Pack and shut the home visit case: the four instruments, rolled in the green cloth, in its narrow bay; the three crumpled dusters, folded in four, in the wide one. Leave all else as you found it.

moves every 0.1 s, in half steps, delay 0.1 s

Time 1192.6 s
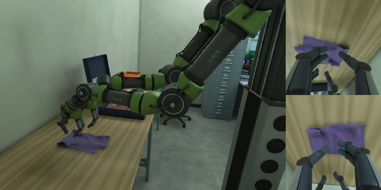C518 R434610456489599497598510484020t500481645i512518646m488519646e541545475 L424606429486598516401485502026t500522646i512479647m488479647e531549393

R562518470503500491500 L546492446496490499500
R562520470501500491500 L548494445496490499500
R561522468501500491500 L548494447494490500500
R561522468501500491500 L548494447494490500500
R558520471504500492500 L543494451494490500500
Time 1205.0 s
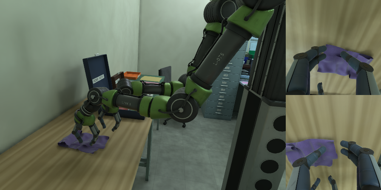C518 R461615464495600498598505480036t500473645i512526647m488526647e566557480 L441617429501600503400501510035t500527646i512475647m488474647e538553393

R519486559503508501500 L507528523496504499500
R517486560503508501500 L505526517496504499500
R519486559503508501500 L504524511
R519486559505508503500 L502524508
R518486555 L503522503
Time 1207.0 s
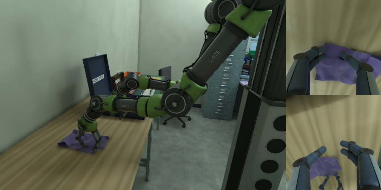C518 R467610487492600503595508471035t500473645i512526647m488526647e575560485 L442627434503600499401503513035t500527646i512475647m488474647e534550396

hold
L499500498
L497502499
L496504499
L496506501
hold
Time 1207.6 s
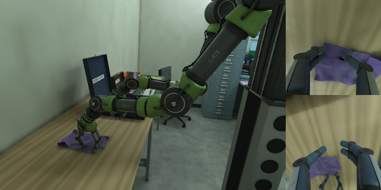C518 R467610487492600503595508471035t500473645i512526647m488526647e575560485 L441628434503600499401503513035t500527646i512475647m488474647e534550397

hold
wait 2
L502500499
L502502499
L502506499
L502506499
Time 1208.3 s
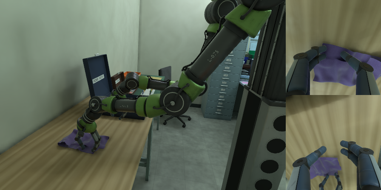C518 R467610487492600503595508471035t500473645i512526647m488526647e575560485 L441629434502600499401503513035t500527646i512475647m488474647e533549397

L502508499
L502506499
L502508499
hold
hold
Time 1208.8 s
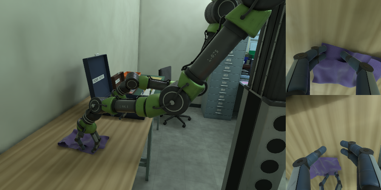C518 R467610487492600503595508471035t500473645i512526647m488526647e575560485 L441630434502600500401502513034t500526645i512475647m488474647e532549397

Lt500501500
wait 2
Lt500496501i500506500m500505500
hold
L506504498m500505500
Lt500495500i500506500m500505500
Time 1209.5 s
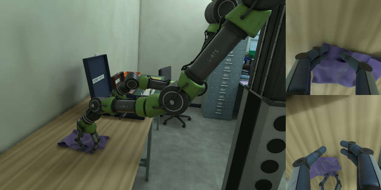C518 R467610487492600503595508471035t500473645i512526647m488526647e575560485 L440630434502600500401502513028t500523646i512479647m488478647e532549397

Lt500495500i500506500m500505500
L506506498t500495500m500505500
Lt500495500i500506500m500505500
Lt500495500i500506500m500505500
Li500506500m500505500
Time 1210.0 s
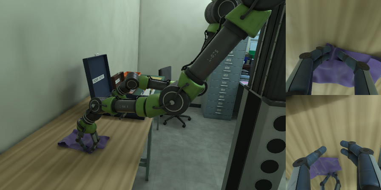C518 R467610487492600503595508471035t500473645i512526647m488526647e575560485 L441630434502600500401502513015t500517645i512486647m488484647e532549397

Lt500496500i500506500m500505500
Lt500496500i500506500m500505500
Lt500496500i500506500m500505500
Lt500496500i500506500m500505500
Lt500496500i500506500m500505500
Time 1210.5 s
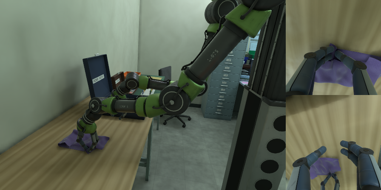C518 R467610487492600503595508471035t500473645i512526647m488526647e575560485 L441630434502600500401502513002t500512645i512494647m488490647e532549397

Lt500500501m500505500
Li500502499m500506500
Lt500500499m500507499
Lt500497499i500504498m500503499
L503506497t500486494i500513495m500510495
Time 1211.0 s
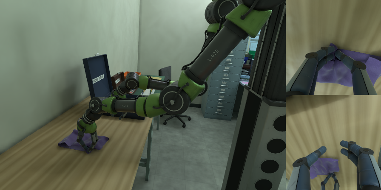C518 R467610487492600503595508471035t500473645i512526647m488526647e575560485 L441630434502600500401502513001t500513646i512495648m488495648e532549397

L503504497t500475487i500521489m500518490
Lt500468480i500527484m500524485
Lt500471482m500522487
hold
hold
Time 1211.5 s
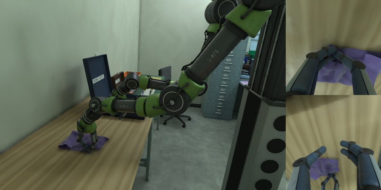C518 R467610487492600503595508471035t500473645i512526647m488526647e575560485 L441630434502600499401502513000t500508644i512497647m488498645e532549397

hold
hold
L504506499
hold
hold
L504504499
hold
hold
Li500525485
L504506499
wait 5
L504504499
L502500499500500500500
hold
L504496499
L504490499
L504484499
L504476499501500502500
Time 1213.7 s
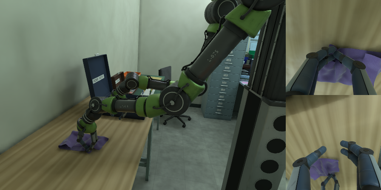C518 R467610487492600503595508471035t500473645i512526647m488526647e575560485 L441629434502600499401502513000t500508644i512497647m488498645e533549397

L504468501501500504500
L505462503
L506456506501498504500
L507450508504498505500
L507444510504496505500
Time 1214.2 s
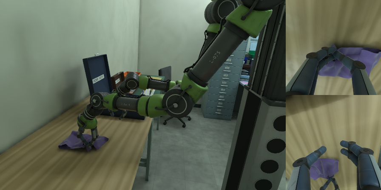C518 R467610487492600503595508471035t500473645i512526647m488526647e575560485 L441623435500600500401500512000t500508644i512497647m488498645e536551396

L508438512504496505500
L506436513504496505500
L508436512504498505500
L508434512504498507500
L510430512504498507500
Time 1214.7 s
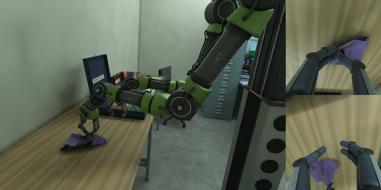C518 R467610487492600503595508471035t500473645i512526647m488526647e575560485 L442611437496600503401496510000t500508644i512497647m488498645e539553395

L509426510502496508500
L511424507502496508500
L511420507502494508500
L510418505502494508500
L510416505504494507500
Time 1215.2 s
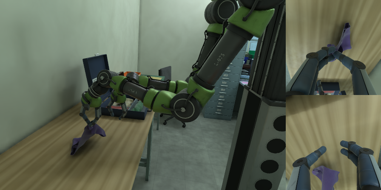C518 R467610487492600503595508471035t500473645i512526647m488526647e575560485 L444597439491599505401491507000t500508644i512497647m488498645e542554395

L510416505504496507500
L510420505502496508500
L510426505502496508500
L508438504502496506500
L505454503
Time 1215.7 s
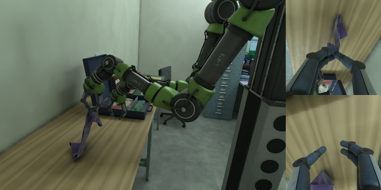C518 R467610487492600503595508471035t500473645i512526647m488526647e575560485 L445579441485599507401485503000t500508644i512497647m488498645e543554396

L504470501501498502500
hold
hold
L502496499
hold
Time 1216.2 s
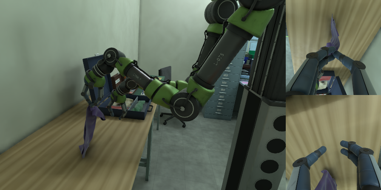C518 R467610487492600503595508471035t500473645i512526647m488526647e575560485 L446575441484598507401483502000t500508644i512497647m488498645e542554396

hold
hold
hold
hold
hold
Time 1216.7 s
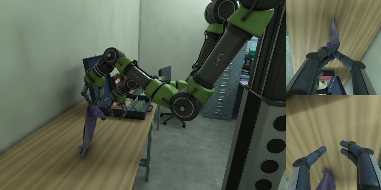C518 R467610487492600503595508471035t500473645i512526647m488526647e575560485 L446574441484598507401483502000t500508644i512497647m488498645e542554396

hold
hold
hold
hold
hold
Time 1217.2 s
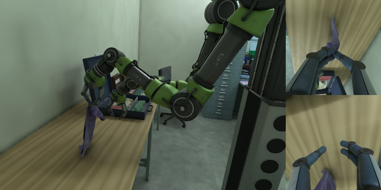C518 R467610487492600503595508471035t500473645i512526647m488526647e575560485 L446574441484598507401483502000t500508644i512497647m488498645e542554396

hold
hold
R505496503502502499500 L506494500
R509494508503502501500 L510486499501498502500
R518488517505504503500 L518474498501496502500
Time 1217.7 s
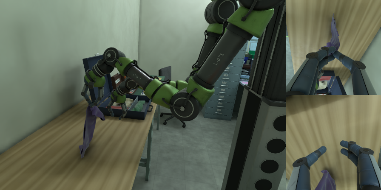C518 R467610487492600503595508470035t500473645i512526647m488526647e575560485 L446574441484598507401484502000t500508644i512497647m488498645e542554396

R525484526507506502500 L527462498501494504500
R532478536511510503500 L535450499499492504500
R536474541513512502500 L542444499499492504500
R539474544516512503500 L550446499499492503500
R539472544515512501500 L560454496501492502500
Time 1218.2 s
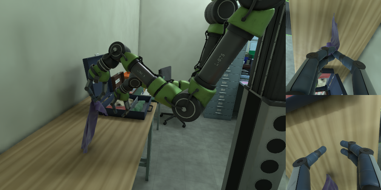C518 R472607493491599509593511466035t500473645i512526647m488526647e580561486 L451567441481598507402481498000t500508644i512497647m488498645e544554397

R539474542513512502500 L572466494
R533476538511510503500 L582478493502494499500
R528482529509508501500 L590486492501496497500
R519486519507506502500 L596492491501494496500
R512492511 L598494492
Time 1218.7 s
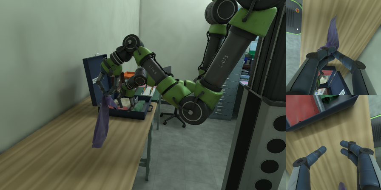C518 R479602501490598518591516461035t500473645i512526647m488526647e586561486 L465560440480598506402480494000t500508644i512497647m488498645e551557395

L598494490501496496500
R503498501502500499500 L596496491501496496500
L594498491503496495500
L592500492503498495500
L590502492502498493500
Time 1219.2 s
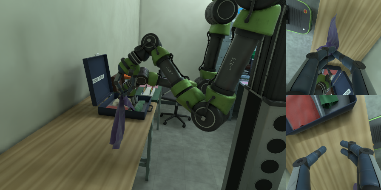C518 R480601503490598520590517460035t500473645i512526647m488526647e587561486 L486559438482598507402483490000t500508644i512497647m488498645e564560388

L589502491502500493500
L587502491501500491500
L586504492
L586506492501500491500
L579510492501500491500
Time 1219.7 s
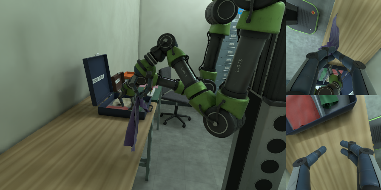C518 R480601503490597520590517460035t500473645i512526647m488526647e587561486 L502560437486599508401487490000t500508644i512497647m488498645e570561383

L573514492
L560524491502500493500
L548534493502500493500
L536544495
L528550495500500494500
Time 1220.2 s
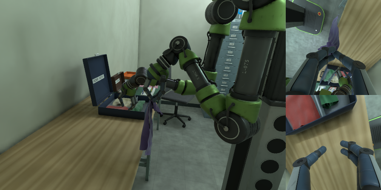C518 R480601503490598520590517460035t500473645i512526647m488526647e587561486 L515564435491599509401492490000t500508644i512497647m488498645e577561375

L520556496
L516558497
L510562499
L506562500
L502564499501500502500
